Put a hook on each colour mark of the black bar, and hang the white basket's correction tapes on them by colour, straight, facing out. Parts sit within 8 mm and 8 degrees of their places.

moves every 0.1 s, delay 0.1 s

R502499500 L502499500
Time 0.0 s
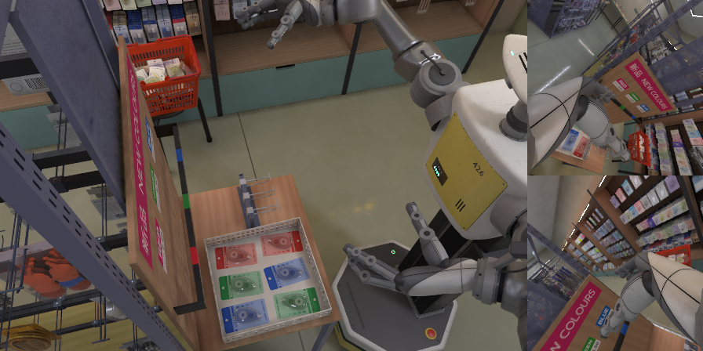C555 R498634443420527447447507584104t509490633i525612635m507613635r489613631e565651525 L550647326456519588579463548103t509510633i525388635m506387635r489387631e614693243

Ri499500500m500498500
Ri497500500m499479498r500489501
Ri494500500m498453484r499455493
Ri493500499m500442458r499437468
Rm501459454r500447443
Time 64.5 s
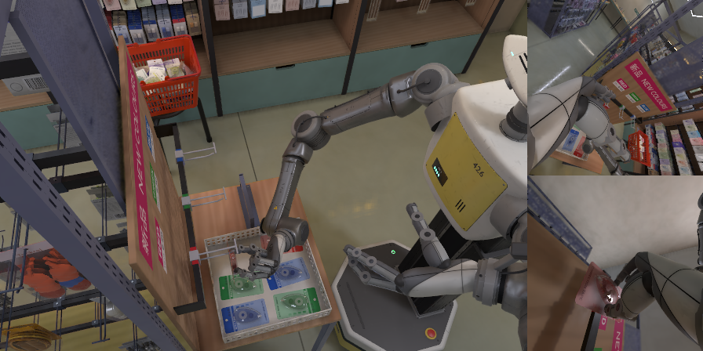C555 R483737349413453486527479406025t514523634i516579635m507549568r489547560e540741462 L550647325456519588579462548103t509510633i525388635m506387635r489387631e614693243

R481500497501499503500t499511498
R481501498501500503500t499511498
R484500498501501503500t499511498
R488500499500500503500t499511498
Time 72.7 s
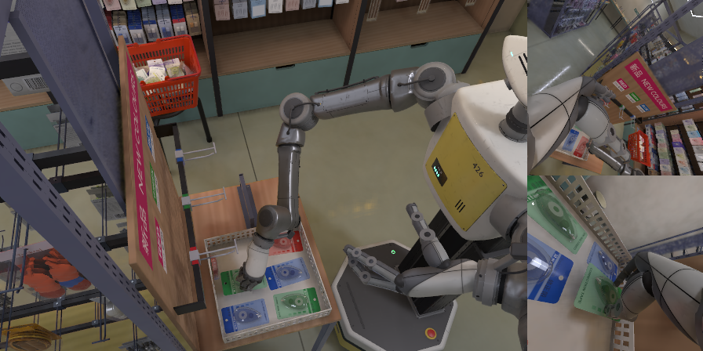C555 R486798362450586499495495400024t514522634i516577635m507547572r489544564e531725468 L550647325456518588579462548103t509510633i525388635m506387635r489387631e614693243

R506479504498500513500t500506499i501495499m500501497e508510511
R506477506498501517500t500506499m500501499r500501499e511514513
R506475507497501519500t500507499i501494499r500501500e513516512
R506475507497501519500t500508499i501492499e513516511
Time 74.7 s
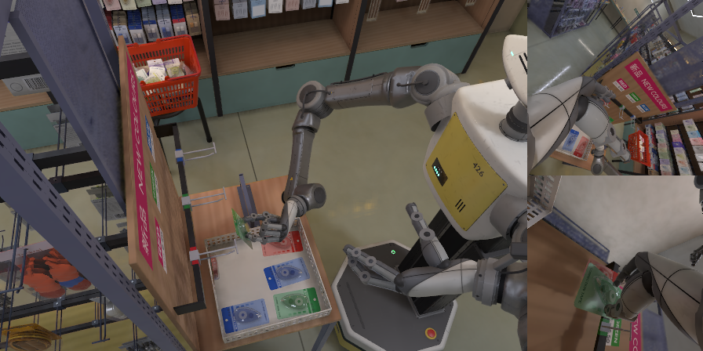C555 R491742378405473487520477405025t514522634i516577635m507549568r489547561e545733491 L550647325456519588579462548103t509510633i525388635m506387635r489387631e614693243

R498481509497499515500t500511498
R497487506497499511500t500508499i501492499
R497491504498499508500t500505499i501495499m500499501
Rt500505499m500499503r500499502
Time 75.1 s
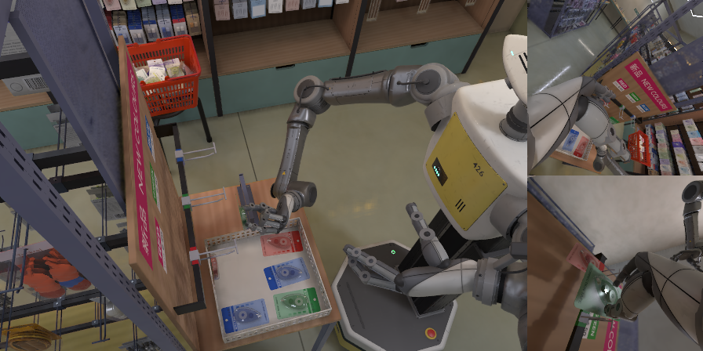C555 R490734381412454487526478406025t514522634i516578636m507549568r489547561e543730491 L550647325456519588579462548103t509510633i525388635m506387635r489387631e614693243

Rt500505499i500495499
R501499501500501500500t500506499r500499502
Rt500507499i500493499
Rt500509499i501492499
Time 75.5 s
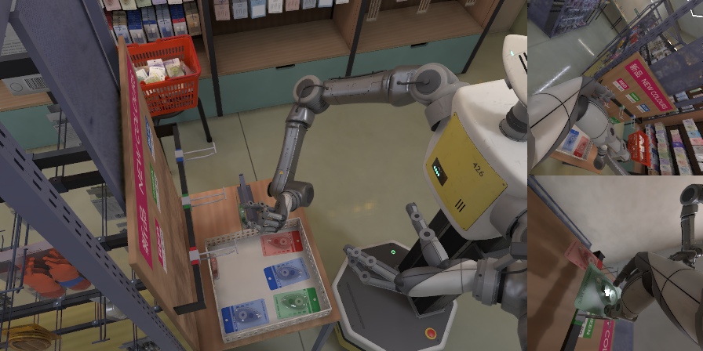C555 R490733381413452487526478406025t514521634i516578635m507548571r489545563e543730491 L550647325456519588579462548103t509510633i525388635m506387635r489387631e614693243

R500499502t500511498i501490498m500500499r500501498
R496500506499500500500t501512498i502489498m500500498
R491500511498499500500t500508499i501493499
R486500514497499501500t500505499i501495499m499500500
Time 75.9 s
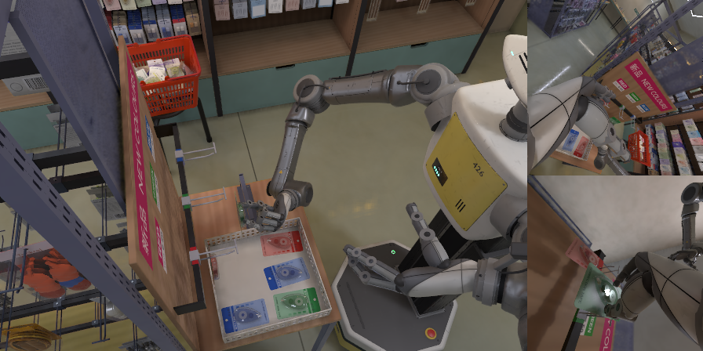C555 R488733383413452487526477406025t514522634i517577635m507548569r489546561e543729492 L550647325456519588579462548103t509510633i525388635m506387635r489387631e614693243

R485500515497499501500t500505499m500500502r500499502
R485500510t500506499
R488500504t500507499i500493499
R491501500t500509499i500492499m500500499
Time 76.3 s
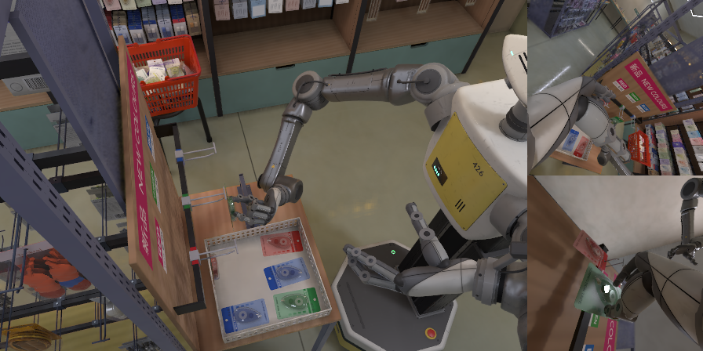C555 R481734387414451488528475407025t514521634i517578635m507548571r489545563e542727492 L550647326456519588579462548103t509510633i525388635m506387635r489387631e614693243

R493502499t501510499i501491499r500501498
R495502499t500511498i501490498m500500498
R496502499t500509498i501491498
R498501500t500505499i501495499
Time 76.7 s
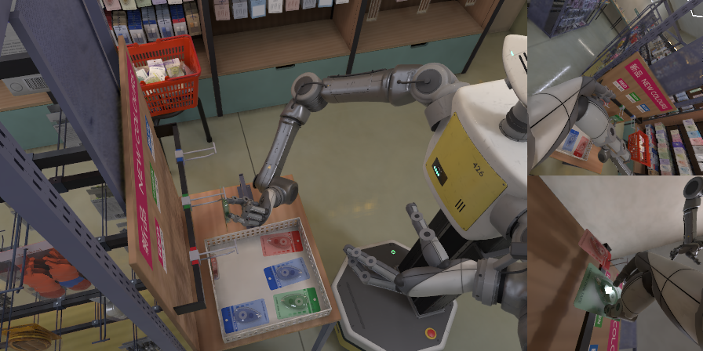C555 R478735386414451488527475407025t514522634i516577635m507548569r489546561e541727490 L550647325456519588579462548103t509510633i525388635m506387635r489387631e614693243

Rt500505499m500500501r500499501
Rt500506499m500500502r500499502
Rt500507499i500493499
R500499501t500509499i500492499m499500500r499500500
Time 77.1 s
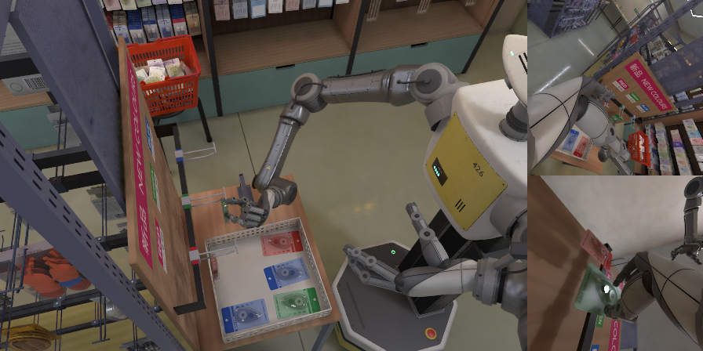C555 R478735386414451488527475407025t514521634i517578635m507548570r489545563e541727490 L550647325456519588579462548103t509510633i525388635m506387635r489387631e614693243

R497501500499499500500t501510498i501491498m500500498r500501499
R492502499498499501500t500512498i501489498r500501498
R487502497499500503500t500510498i501490498m500501498
R483502496500500503500t500511498
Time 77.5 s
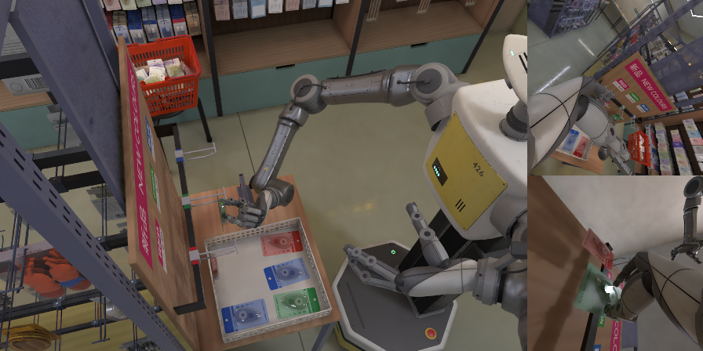C555 R475736385415449488529474408025t514522634i516577635m507548568r489546561e539727487 L550647326456519588579462548103t509510633i525388635m506387635r489387631e614693243

R482501497500500503500t501512498i502489498
R482500497500500503500t501512498
R484500497501500503500t500512498
R488501498501500503500t501511498i501489498r500500499
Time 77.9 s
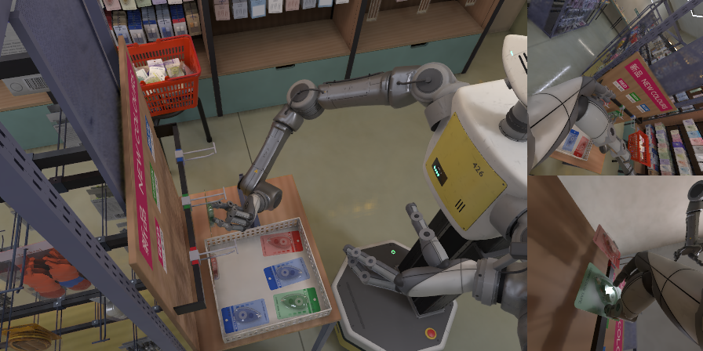C555 R467737384417445487530476408025t514522634i517577635m507549568r489546561e536727481 L550647325456519588579462548103t509510633i525388635m506387635r489387631e614693243

R493502500t501511498
R497502501t501511498
R500501501t501511498
Rt501511499
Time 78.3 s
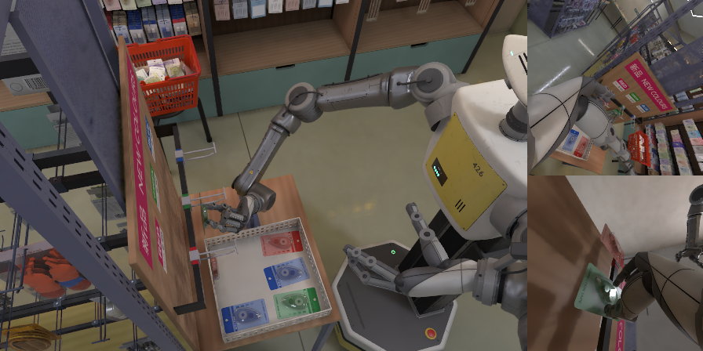C555 R464738383418444487531477408025t514522634i517577635m507549568r489546560e536727479 L550647325456519588579462548103t509510633i525388635m506387635r489387631e614693243

Rt501511499
Rt501511498
Rt500507499i500493499
Rt500502500i500498500
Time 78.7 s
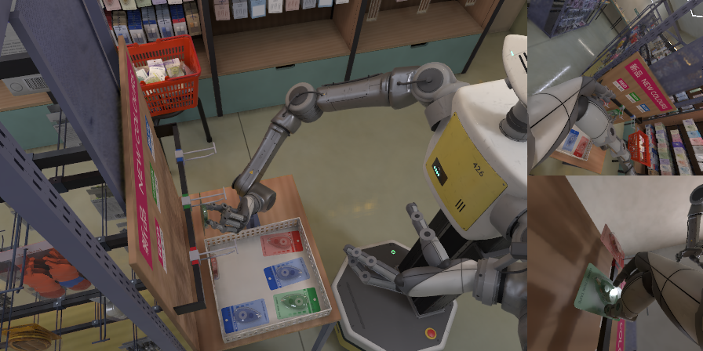C555 R464738383418444487530477408025t514522634i516578636m507549568r489546560e536727479 L550647325456519588579462548103t509510633i525388635m506387635r489387631e614693243

Rt500499500i501500500
R501500501i501500500
Rt500499500i500501500
hold
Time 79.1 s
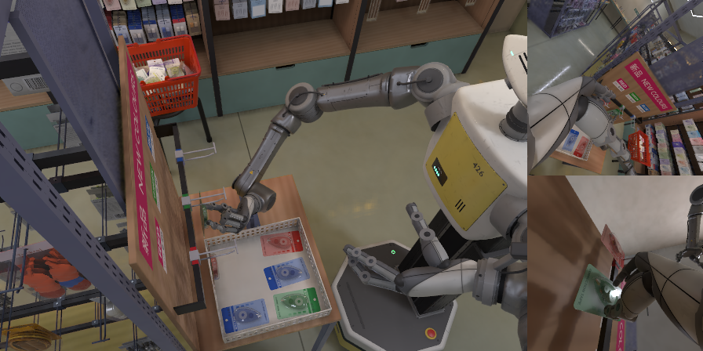C555 R464738383418444487530477408028t514520634i517579636m507549568r489546560e536727479 L550647325456519588579462548103t509510633i525388635m506387635r489387631e614693243

Rt500497500i500503500
Rt499494500i500507500m500499504r500499503
Rm500498507r500499506
Rt500497500m500498508r500499507
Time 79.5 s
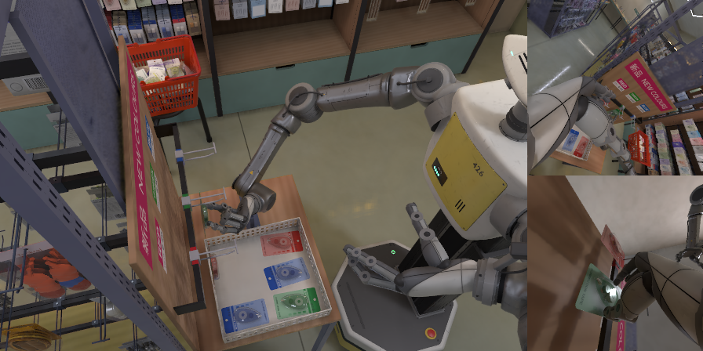C555 R464738383418444487530477408035t513515634i516585636m507548572r489545563e536727479 L550647325456519588579462548103t509510633i525388635m506387635r489387631e614693243

Rm500500506r500499506
Rm500500505r500499505
R502499501r500499504
R508499502m500500502
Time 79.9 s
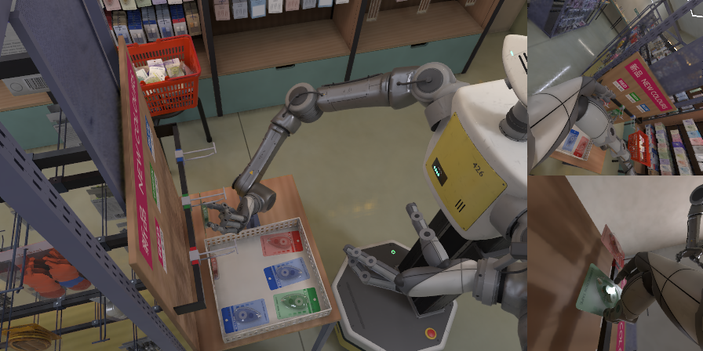C555 R464738383418444487530477408036t513515634i516586636m507547579r489544570e536727479 L550647325456519588579462548103t509510633i525388635m506387635r489387631e614693243

R515499504m500500501
R520498506m500500501
R522499507500500499500
R518501503501500495500
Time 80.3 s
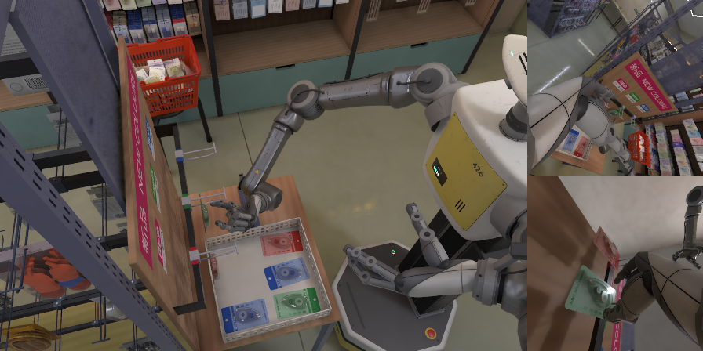C555 R472738385418445487530477408036t513515634i516586636m507547580r489544571e538728484 L550647325456519588579462548103t509510633i525388635m506387635r489387631e614693243

R512502499502500492500
R509506494503500488500
R510511490504500484500e502501504
R511514487504500482500
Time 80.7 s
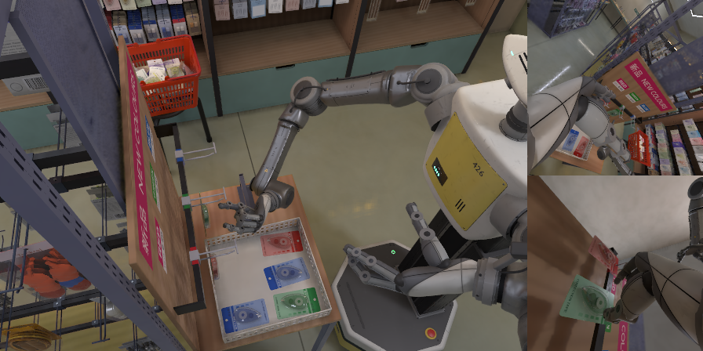C555 R476742382409461485525476406036t513515634i516586636m507547580r489544571e540728488 L550647325456519588579462548103t509510633i525388635m506387635r489387631e614693243

R510516486504500482500
R509518484504500482500
R507519483504500482500
R506520482504499482500
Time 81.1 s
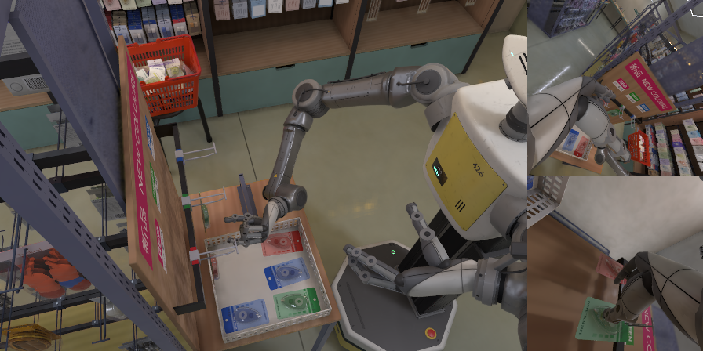C555 R479751375402488484518475405036t513515634i516586636m507547580r489544571e542732487 L550647326456519588579462548103t509510633i525388635m506387635r489387631e614693243

R505521482504499481500e498505489
R504521483505499481500
R503521483505498482500
R504522483505498482500
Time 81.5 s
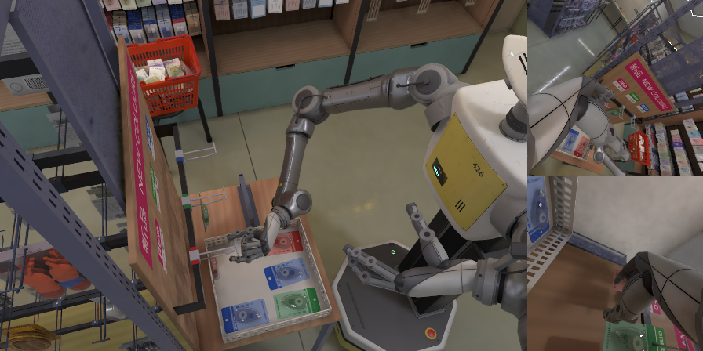C555 R480762367403517483513478403036t513515634i516586636m507547580r489544571e541734482 L550647325456519588579462548103t509510633i525388635m506387635r489387631e614693243

R505523482505498482500e490496483
R507525480505498482500e488492480
R509525479505498482500
R510526478506499481500
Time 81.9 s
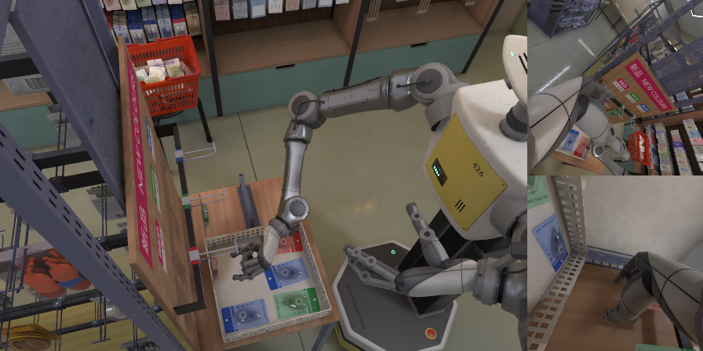C555 R483774358411543482511482402036t513515634i516586636m507547580r489544571e537732474 L550647325456519588579462548103t509510633i525388635m506387635r489387631e614693243

R511526477506500481500
R510526477506500482500
R510527477506500482500
R510527477505501482500
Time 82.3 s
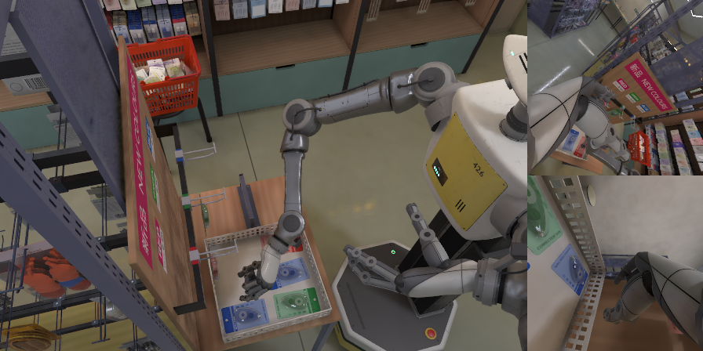C555 R487788348426566487507488401036t513515634i516586636m507547580r489544571e531728461 L550647325456519588579462548103t509510633i525388635m506387635r489387631e614693243

R509527478505501482500e488484462
R508525480505501483500e490483463
R505521483505501485500e494488466
R503515489504500488500e496490474
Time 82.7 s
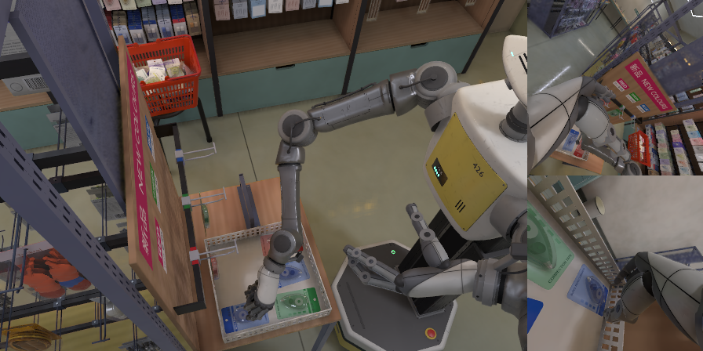C555 R491800339445583494503494400036t513515634i516586636m507547580r489544571e528723446 L550647325456519588579462548103t509510633i525388635m506387635r489387631e614693243

R501509495502500492500e497492483
R500504499
hold
hold
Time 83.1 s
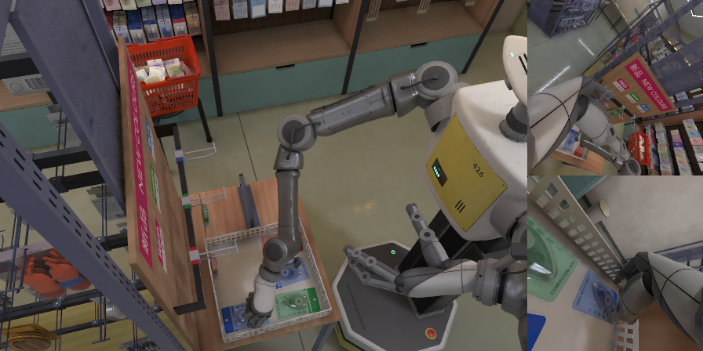C555 R491803337451587495503496400036t513515634i516586636m507547580r489544571e527721442 L550647325456519588579462548103t509510633i525388635m506387635r489387631e614693243

hold
R498502502i500498500
R496506502
R494509502t500505499i500494499m500500499r500500499
R494510501t500500499i500499500m500501500r500499500
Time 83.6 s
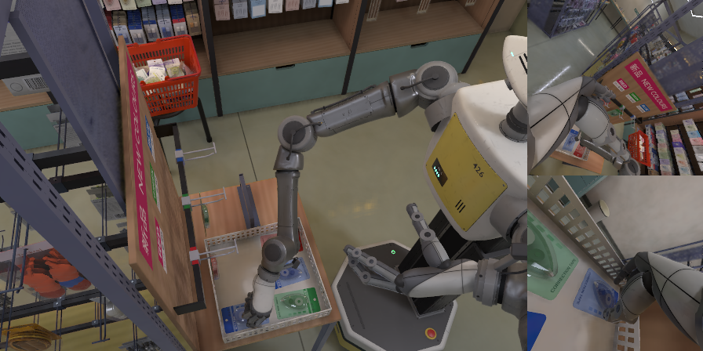C555 R490805337451587495503496400035t513515634i516585636m507547580r489544571e528723442 L550647325456519588579462548103t509510633i525388635m506387635r489387631e614693243

R494509501t500499500m500500501
R496508501t500500501m500500501r500500501
R498504501i500501500
Rt500502500
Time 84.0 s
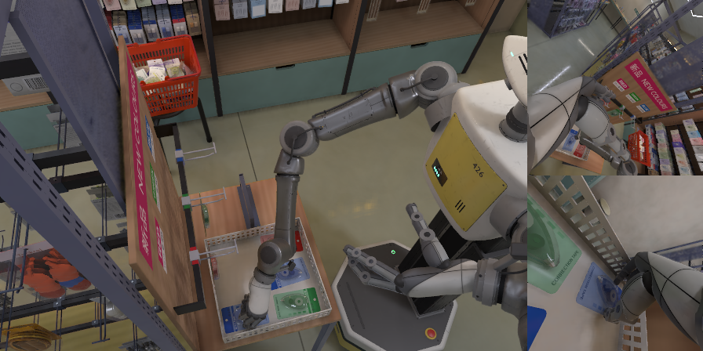C555 R487809337451587495503496400033t513516634i516584636m507547581r489543571e530726440 L550647325456519588579462548103t509510633i525388635m506387635r489387631e614693243

hold
hold
hold
R501499501t501502500i500496500
Rt501504500i500495500
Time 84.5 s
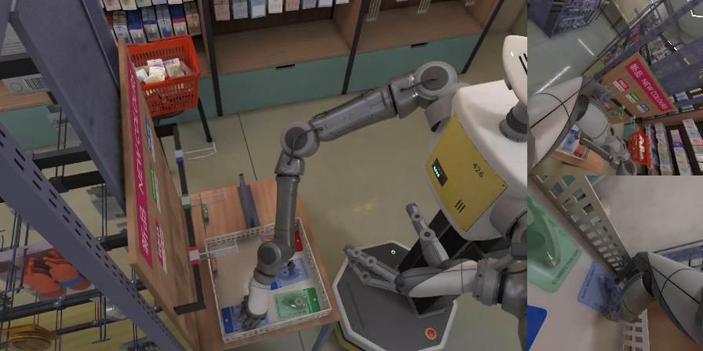C555 R487809337451587495503496400032t513518634i516584636m507547581r489543572e530726440 L550647325456519588579462548103t509510633i525388635m506387635r489387631e614693243

Ri500495500
Rt501504500i500494500
Ri500499500
Rt500501500i500497500
Rt500505499i500493498m500500498r500500498
Rt500509499i501489498m500500496r500500497
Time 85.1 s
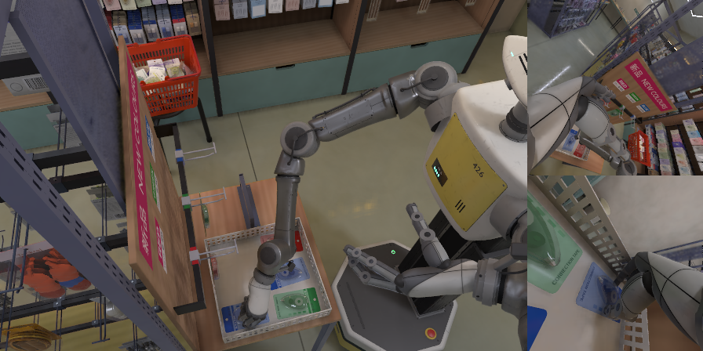C555 R487809337451587495503496400027t514520634i516580636m507547580r489543572e530726440 L550647325456519588579462548103t509510633i525388635m506387635r489387631e614693243

R501496502t500511498i501488498r500500497
R503491504t501513498m500500497r500500497
R504483505t501513498i501489498m500500497r500500497
R505475506t501512498m500500497r500500497
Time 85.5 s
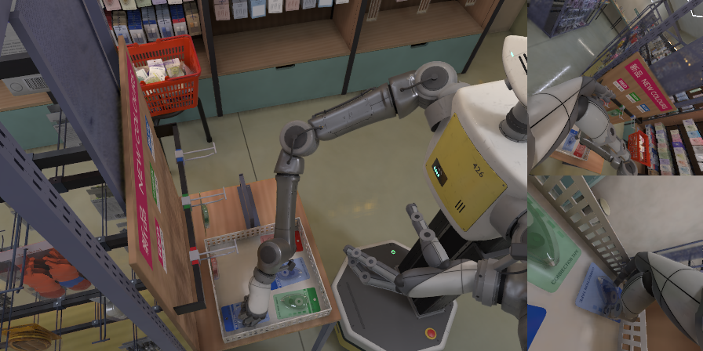C555 R488806338451587495503496400025t514521634i516578635m507547576r489544567e528723442 L550647325456518588579462548103t509510633i525388635m506387635r489387631e614693243

R505473508500500501500t500512498m500500497r500500497
R504477508500500503500t500512498m500500497r500501497
R503479512499501507500t500512498m500500497r500501497e497494515
R503478519498501512500t500512498m500500497r500501497
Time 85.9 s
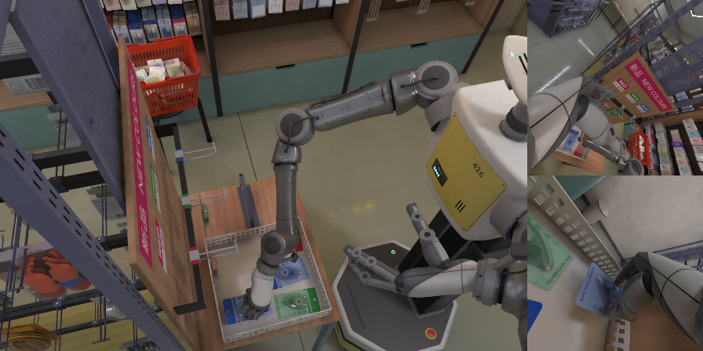C555 R489796341448585495502496400025t514521634i516578635m507547572r489544564e525717449 L550647325456518588579462548103t509510633i525388635m506387635r489387631e614693243

R503477526497501516500t500512498m500500497
R502475530497501518500t500512498m500501497r500501498
R501475531497501518500t500512498
R501475532497502519500t500512498m500501499r500502499
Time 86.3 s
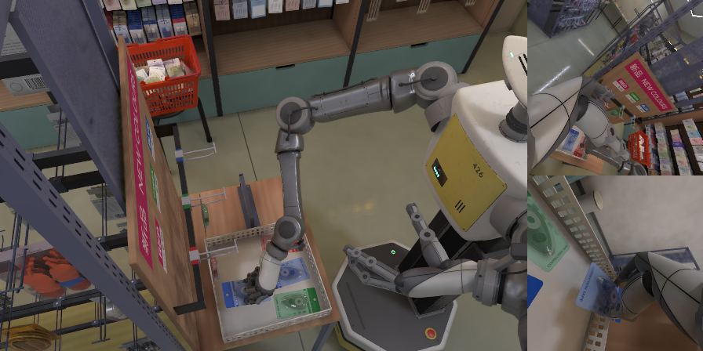C555 R489785351429570493502492400025t514521634i516578635m507548568r489545561e528721464 L550647325456518588579462548103t509510633i525388635m506387635r489387631e614693243

R501476532497502519500t500512498e510507530
R500477531497502519500t500512498
R500478532497502519500t500512498
R500477533496501519500t500512498
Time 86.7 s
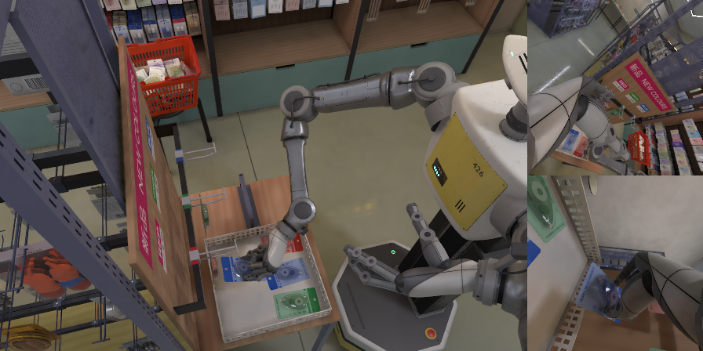C555 R489773366411545493502488401025t514521634i516578635m507548568r489547560e533724478 L550647325456518588579462548103t509510633i525388635m506387635r489387631e614694243

R499476534496500519500t500512498e512501530
R498476535496499519500t500512498e511496530
R497476535496499519500t500512498e512494530
R497476535496499519500t500512498e512493528
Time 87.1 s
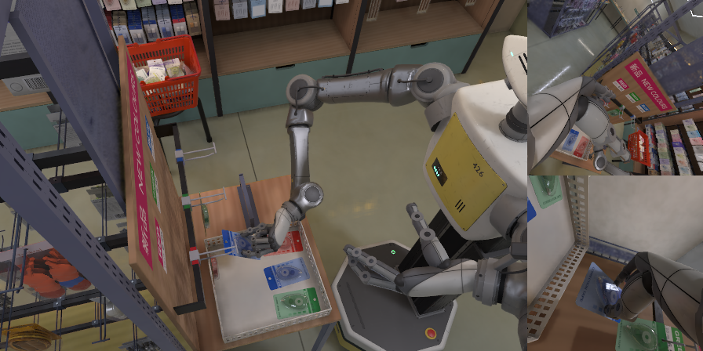C555 R488763379403523490506484402025t514521634i516578635m507548568r489547560e538722491 L550647325456518588579462548103t509510633i525388635m506387635r489387631e614693243

R498476535496498519500t500512498e511490527
R497476536496498519500t500512498e509487525
R496476536496498519500t500512498e508485522
R495476535496498518500t500512498e507485519
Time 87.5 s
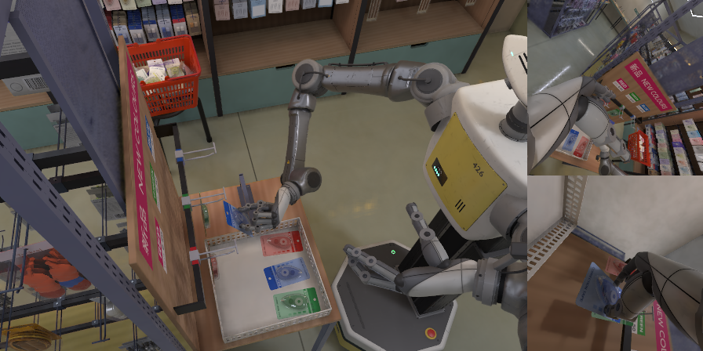C555 R486751394401495487514481403025t514521634i516578635m507548568r489547560e543717503 L550647326456519588579462548103t509510633i525388635m506387635r489387631e614693243

R494476535496499518500t500512498e506485516
R494476535496499519500t500512498
R493478533496499518500t500512498
R493480529497499517500t500512498
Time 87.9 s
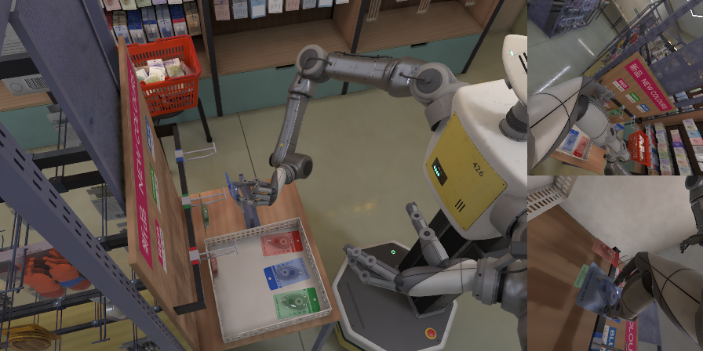C555 R484740408406468486522479405025t514521634i516578635m507548568r489547560e546710510 L550647326456519588579462548103t509510633i525388635m506387635r489387631e614693243

R493483523498499514500t500512498
R494488516498500509500t500512498
R496494508498500505500t500512498
R499497503t500512498
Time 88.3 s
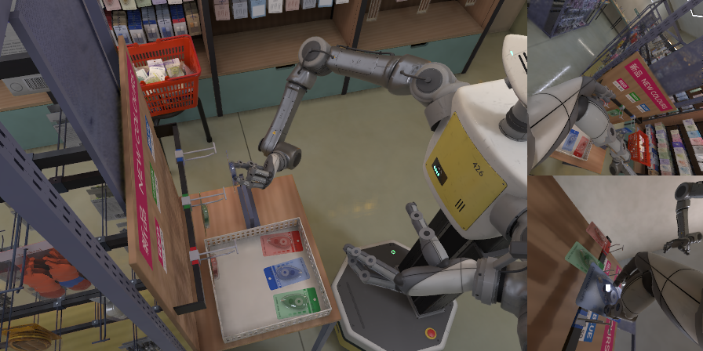C555 R481733417414452486527480406025t514521634i516578635m507548568r489547560e546708511 L550647326456519588579462548103t509510633i525388635m506387635r489387631e614693243

R500499500500501501500t500512498
R501499500t500512498
Rt500512498
R498500503t499512498
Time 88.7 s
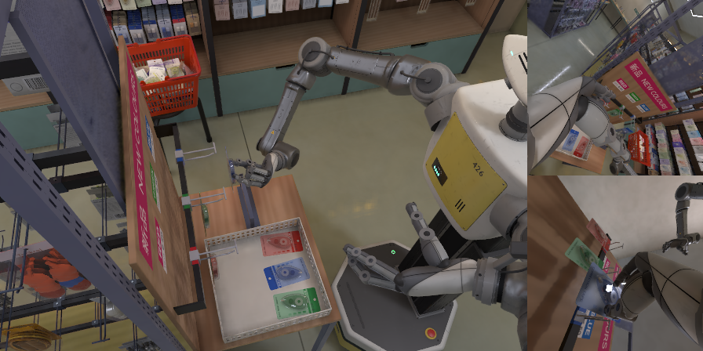C555 R481733417414451487526480405025t514521634i516578635m507548568r489547560e546708511 L550647326456519588579462548103t509510633i525388635m506387635r489387631e614693243

R493501508499500500500t499512498
R489501513t499512498
R486501516498500500500t499512498
R485501513t499512498
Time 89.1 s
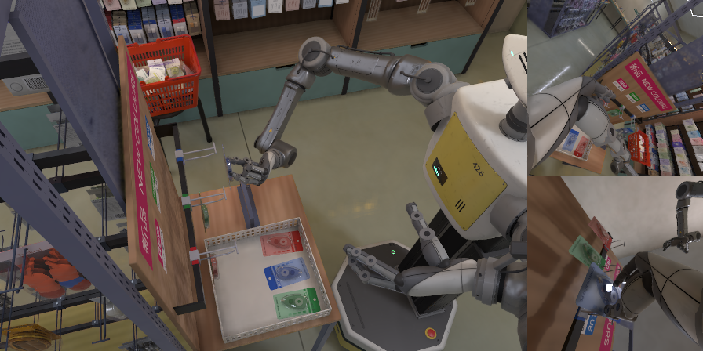C555 R477733421414451487526479406025t514521634i516578635m507548568r489547560e547708512 L550647326456519588579462548103t509510633i525388635m506387635r489387631e614693243

R487501507t499512498
R489501502t499512498
R492502499t499512498
R494502498t499512498
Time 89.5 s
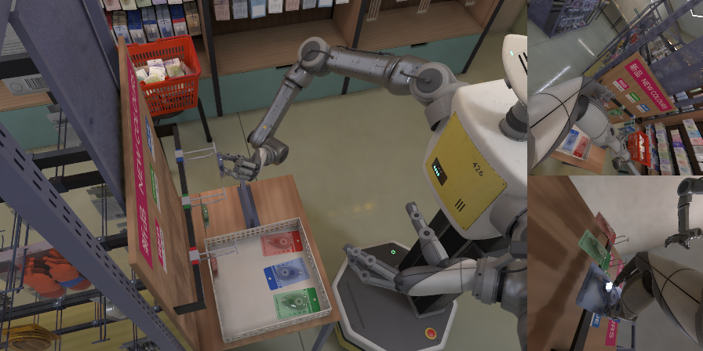C555 R471734424414451487526478406025t514521634i516578635m507548568r489547560e545708510 L550647326456519588579462548103t509510633i525388635m506387635r489387631e614693243

R495502499t499512498
R496501500t499512498
R499500500t499512498
Rt499512498
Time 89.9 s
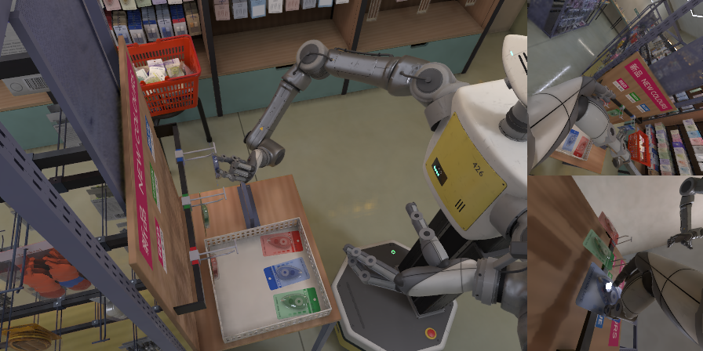C555 R469735423414451488526478406025t514521634i516578635m507548568r489547560e545709509 L550647326456519588579462548103t509510633i525388635m506387635r489387631e614693243

Rt499512498
Rt499512498
Rt499512498
Rt499512498
R502499499t499512498e496499496
Rt499512498
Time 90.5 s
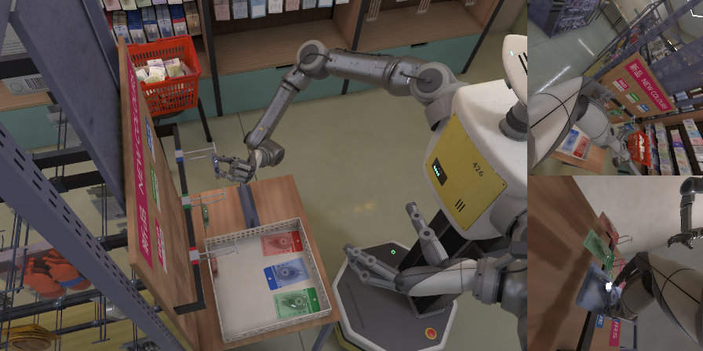C555 R469736423414451488526478406025t514521634i516578635m507548568r489547560e544709508 L550647326456519588579462548103t509510633i525388635m506387635r489387631e614693243

Rt499512498
Rt499512498
Rt499512498
R500499501t499512498
R497501500t499512498
R492502499500499501500t499512498
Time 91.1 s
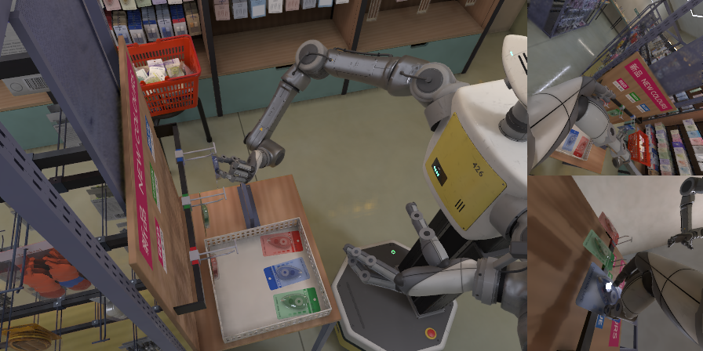C555 R468736423414451488526478406025t514521634i516578635m507548568r489547560e544709508 L550647326456519588579463548103t509510633i525388635m506387635r489387631e614693243

R487502497500500502500t499512498
R483502497500500503500t499512498
R481501496500500504500t499512498
R481500496500500504500t499512498
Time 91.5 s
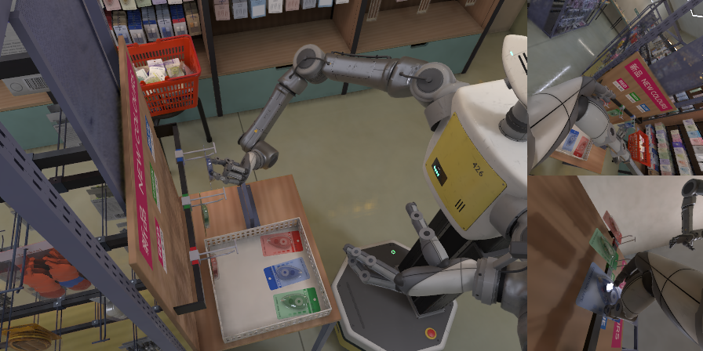C555 R462737422416448487528479406025t514521634i516578635m507548568r489547560e540711502 L550647326456519588579462548103t509510633i525388635m506387635r489387631e614693243

R484500496500500503500t499512498
R488500497501500502500t499512498
R493502499t499512498
R498503499500501500500t498512498
